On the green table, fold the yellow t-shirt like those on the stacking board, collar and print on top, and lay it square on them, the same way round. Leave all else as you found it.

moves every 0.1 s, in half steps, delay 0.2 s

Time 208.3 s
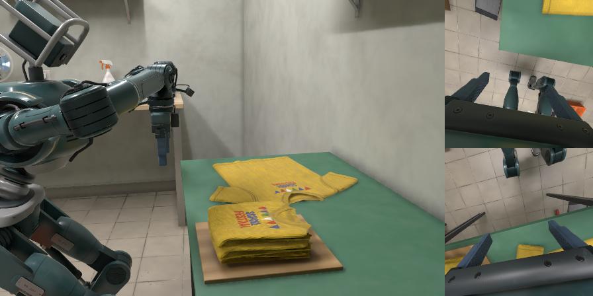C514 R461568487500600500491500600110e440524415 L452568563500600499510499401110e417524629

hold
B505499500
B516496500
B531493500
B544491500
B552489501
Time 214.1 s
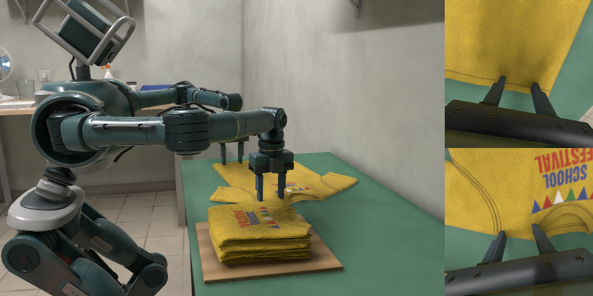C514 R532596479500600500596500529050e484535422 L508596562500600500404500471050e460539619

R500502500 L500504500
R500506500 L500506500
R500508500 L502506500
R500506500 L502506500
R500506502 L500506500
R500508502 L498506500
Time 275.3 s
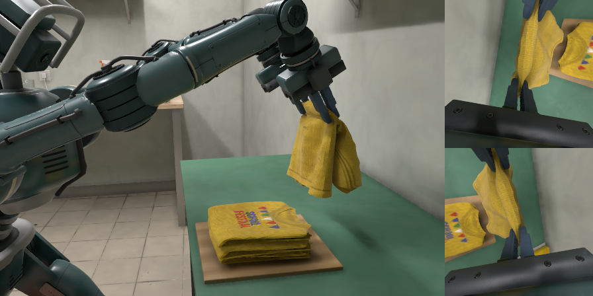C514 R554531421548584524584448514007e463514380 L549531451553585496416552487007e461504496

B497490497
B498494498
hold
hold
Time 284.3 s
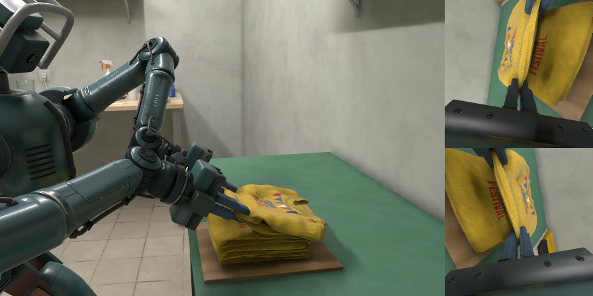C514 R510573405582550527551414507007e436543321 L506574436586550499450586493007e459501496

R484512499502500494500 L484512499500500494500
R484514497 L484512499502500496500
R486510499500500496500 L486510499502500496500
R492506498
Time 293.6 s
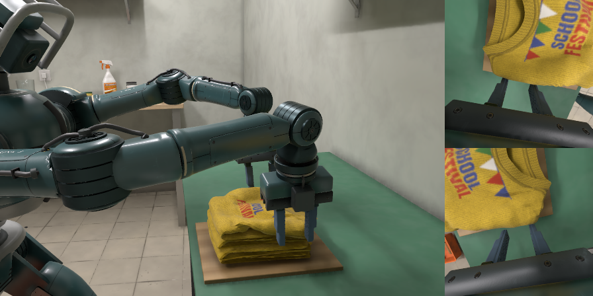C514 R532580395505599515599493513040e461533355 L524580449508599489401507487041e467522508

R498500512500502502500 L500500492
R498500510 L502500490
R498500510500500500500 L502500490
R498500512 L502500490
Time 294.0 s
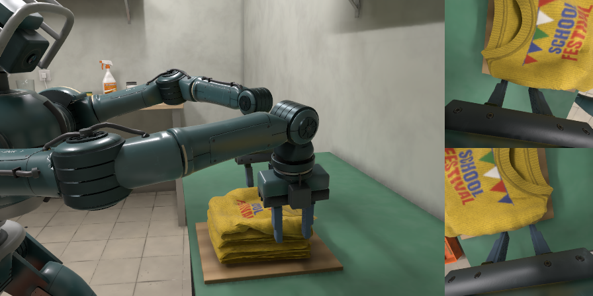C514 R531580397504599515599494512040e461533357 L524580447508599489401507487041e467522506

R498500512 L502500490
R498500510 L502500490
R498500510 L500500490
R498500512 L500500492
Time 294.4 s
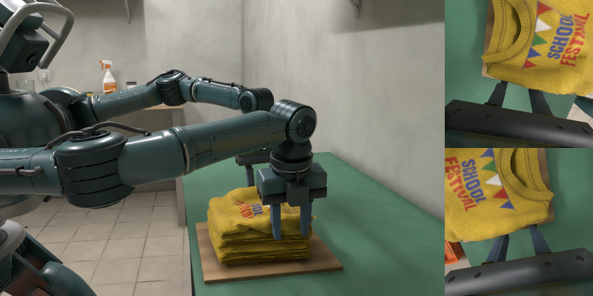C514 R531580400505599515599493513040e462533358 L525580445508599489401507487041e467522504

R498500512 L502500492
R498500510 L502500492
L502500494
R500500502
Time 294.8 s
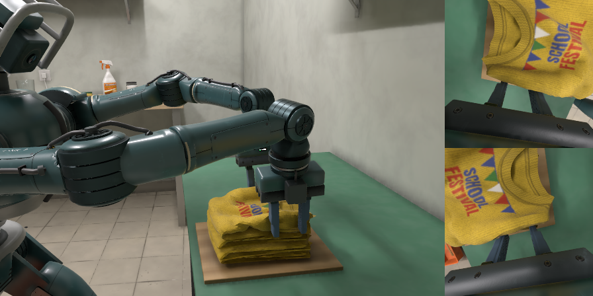C514 R531580402505599515599493513040e462533359 L525580443508599489401507487041e468523502

R500500502
hold
hold
hold
hold
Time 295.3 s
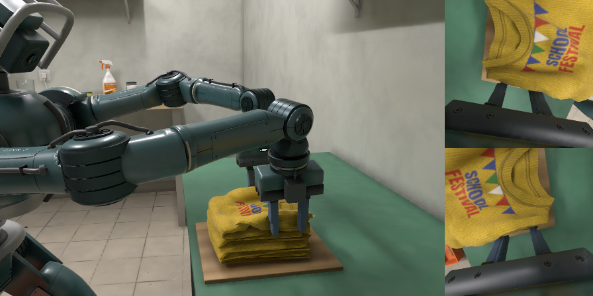C514 R531580403505599515599493513040e462533359 L525580443508599489401507487041e468523502

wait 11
R502500494 L498500504
R502500488 L498500508
R501500484 L498500512498500500500
R501500484 L498500512
R501500486 L498500512
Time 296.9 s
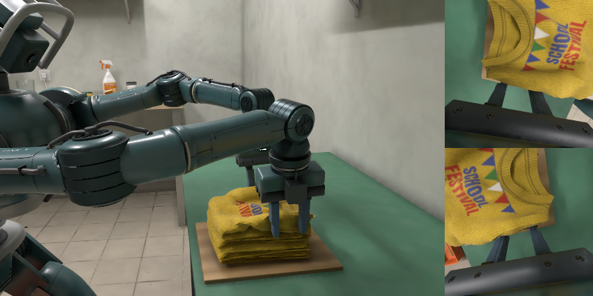C514 R531580400505599515599493513040e462533358 L525580445508599488401507487041e467523504

R501500486 L498500512
R501500486 L498500512
R502500488 L498500512
R502500488 L498500512e496490508
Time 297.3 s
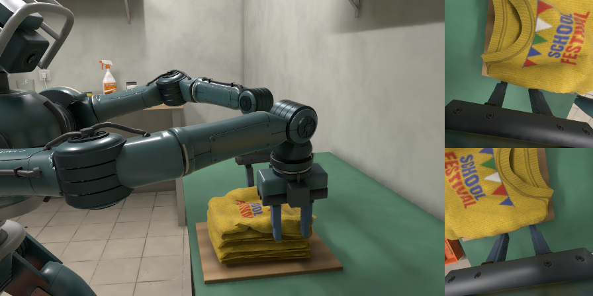C514 R531580397505599515599493513040e461533356 L525580447508599488401507487041e467523507

R502500488500498500500 L498500512e496490508
R502500488 L498498512e498498510
R502500488 L498500512
R502500488 L498500512
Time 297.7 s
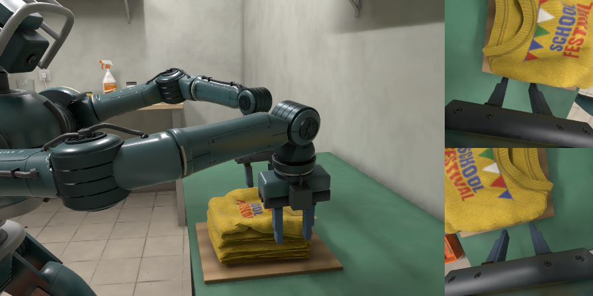C514 R532580395505599515599493514040e461533355 L524580450508599488401507487041e466521509

R502500490500500498505 L498500512500500500505
R500494490 L497494514500500498500
R498488488498500496505 L493488514500500496505
R494480488498500494500 L491480514500500496500
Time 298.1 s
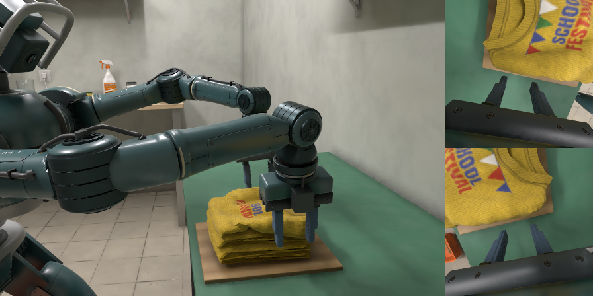C514 R532580392505599515599493513045e460533354 L524580453509599488401507487046e466521512

R492474488498500494505 L489474514500500496505
R490468488 L487468515500500496500
R488466488500500496505 L485466515500500496505
R486466493498500494500 L482466513500500494500
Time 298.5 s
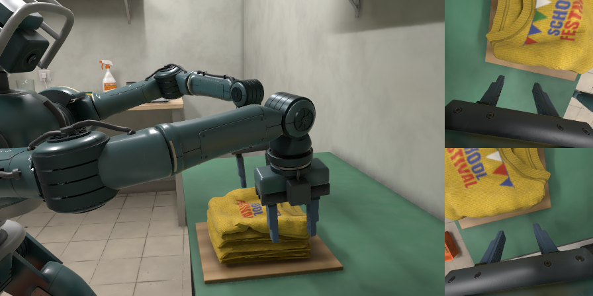C514 R530573389509599513598489514059e458530349 L521573456512598488401511487060e463518517

R484470495498502494507 L482470509500500494507e483476521
R484470497498502494500 L482472507498500494500
R484472497498500492508 L482474505498500492507
R482474499498500492500 L480474505500500492500
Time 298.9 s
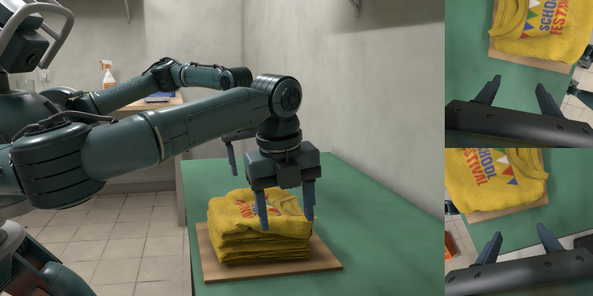C514 R527567388514598512598485513067e455527345 L517567458517598487402515487067e460513522

R480474499498502492507 L478474505500500492507
R478476497498502490500 L478474503498500492500
R476476499498500490507 L478474503498500490507
R474474499498500492500 L474476503500502490500
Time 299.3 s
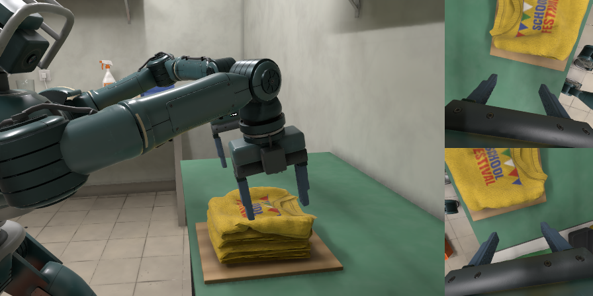C514 R522561388521597510597478513082e451525339 L513561459523596486403521486082e456510527

R474474499498502492507 L472474503500502492507
R472474499498502490500 L472474501500500492500
R470476499498500490507 L470476499500500490507e479480517
R468476499498500492500 L468476499498502490500e477480517
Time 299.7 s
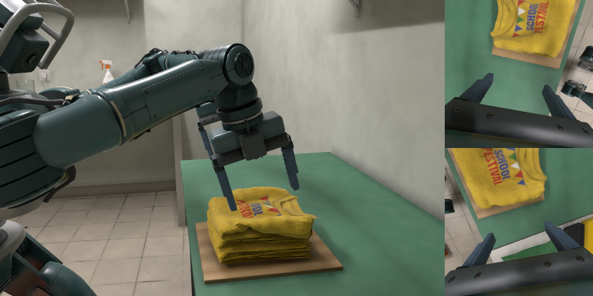C514 R516555388528596508595471512096e447522334 L507555459530594486405528487096e452507532

R466474499498502492507e477482481 L468476501498502492507
R466476501498502492500 L468476499500500492500
R468478503498500492500 L470476497500500492500
R480486501498500494500 L480486499
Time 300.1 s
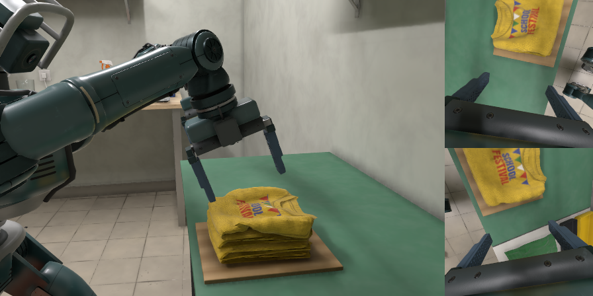C514 R508549388536593506592464512110e442519330 L499549459538591484408536487110e447503535

hold
L500502500500500500500
hold
hold
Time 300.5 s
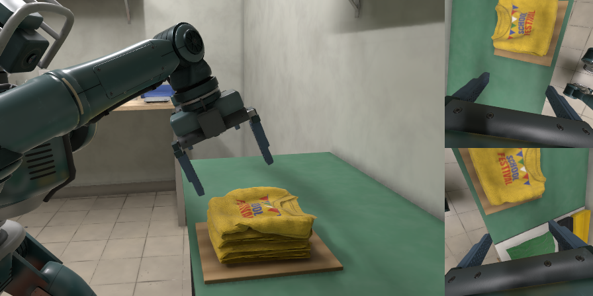C514 R507548388537593505592462512110e441519329 L497548459539591484408537487110e446502536

hold
R500500500
hold
hold
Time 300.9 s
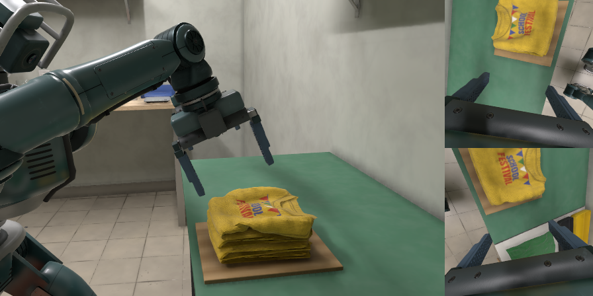C514 R507548388537593505592462512110e441519329 L497548459539591484408537487110e446502536

hold
hold
hold
hold
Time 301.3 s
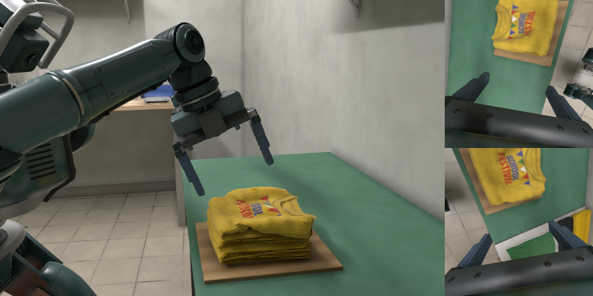C514 R506548388537593505592462512110e441519329 L497548459539591484408537487110e446502536

done
